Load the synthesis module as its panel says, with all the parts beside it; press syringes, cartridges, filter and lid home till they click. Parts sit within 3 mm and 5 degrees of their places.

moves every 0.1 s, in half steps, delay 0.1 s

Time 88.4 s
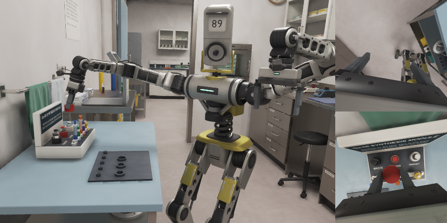C512 R381564556470595495483500599043e445521613 L585539447500600500426500567110e645500483

R459552509
R478562505500502502500
R490562501
R498552502
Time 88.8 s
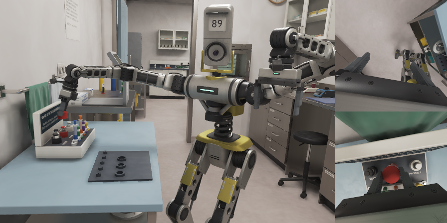C512 R373575558469595496486500599043e444525608 L585540447500600500426500567110e645500483

R500538500
R500520500
hold
hold
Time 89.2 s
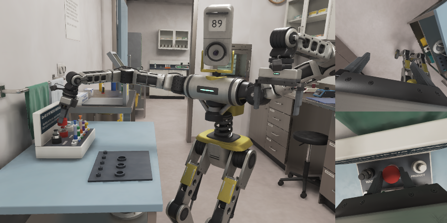C512 R373582558469595496486500599043e443528609 L585540447500600500426500567110e645500483

R502506498
R504514498
R502522500
R500526500
R500524500
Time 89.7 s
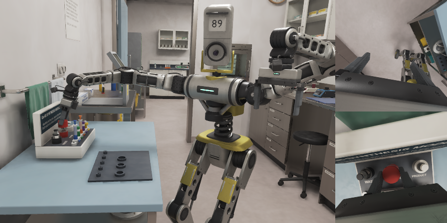C512 R373585558469595496486500599043e443529609 L585540447500600500426500567110e645500483

R500520500
R500520502500500498500
R502522502
R502526500500500498500
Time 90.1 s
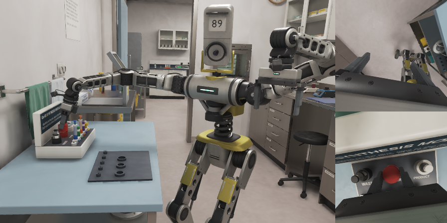C512 R373590558469595496486500599043e443531609 L585540447500600500426500567110e645500483

R504532502502500496500
R506544502
R506552502502500494500
R506554504
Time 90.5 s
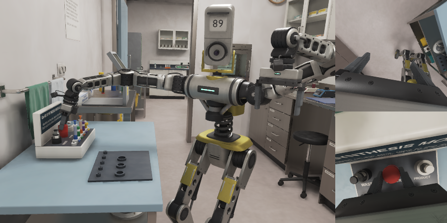C512 R373590558469595495486500599043e443531608 L585540447500600500426500567110e645500483

hold
hold
R506540502
R504526502502500494500
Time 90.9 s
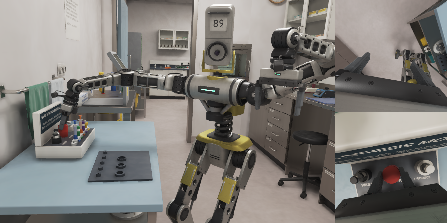C512 R373590558468595495486501599043e443532608 L586540447499600500426499567110e645500483

R504516500502500496500
R502508500502500498517
R502506500
hold
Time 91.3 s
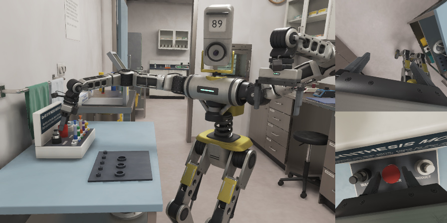C512 R373591558469595496486500599060e443531609 L585540447500600500426500567110e645500483

hold
R500494500
R500478500
R504456500
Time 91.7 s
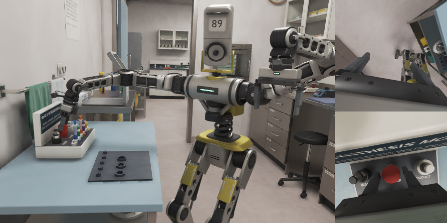C512 R373590558469595496487500599060e443531609 L585539447500600500426500567110e645500483

R522444501499500508500
R542442503499502520500e514470563
R560458506496502528500
R572476505496502530500
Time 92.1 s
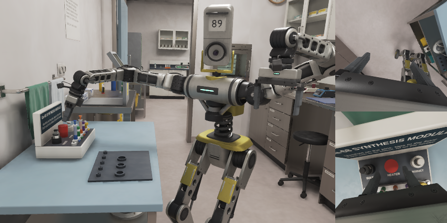C512 R380578558459591495487499599060e445526616 L585539447500600500426500567110e645500483

R576486505496504532500
R576486505496504532500
R576484503496502532500
R576484503498502532500
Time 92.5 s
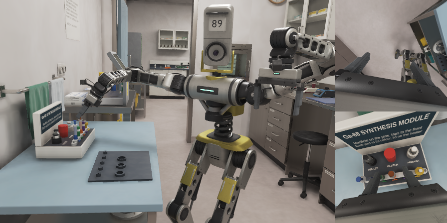C512 R396574560438578494490500599060e449528632 L585540447500600500426500567110e645500483

R576484505498504532500
R574486505498504532500
R566496504498502528500
R554508503499502522500
